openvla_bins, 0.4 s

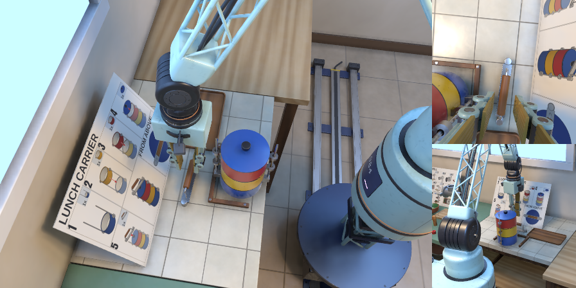R -76 50 994, -1 51 86, -98 -17 9, 37. Camera 1836, 1 -51 -86

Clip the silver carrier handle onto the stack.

128 136 139 128 128 128 53
